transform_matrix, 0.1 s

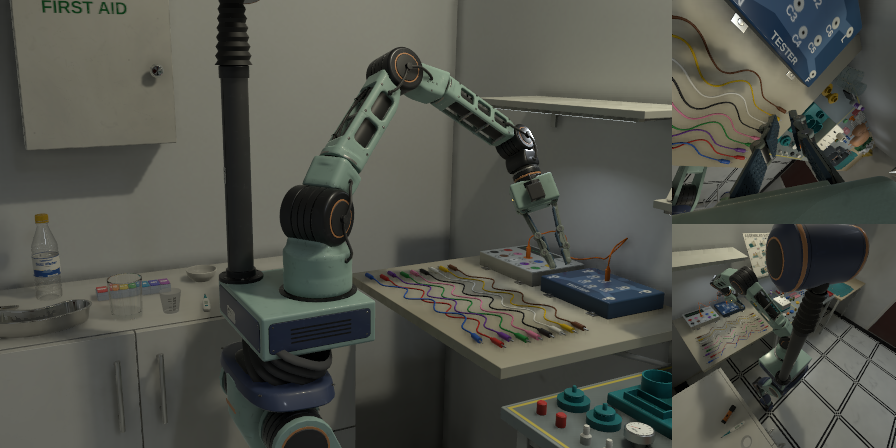R 589 -36 131, 6 -53 -85, 82 -46 34, 21. Base. Camera -482 -1178 555, 41 88 -23, 91 -42 0
matrix: 0.565 0.823 0.055 0.589 0.716 -0.456 -0.529 -0.036 -0.410 0.338 -0.847 0.131; gripper: 0.021
base: 0.000 0.000 0.000

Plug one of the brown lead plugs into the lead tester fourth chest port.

matrix: 0.359 0.933 0.004 0.578 0.693 -0.263 -0.671 -0.047 -0.626 0.244 -0.741 0.102
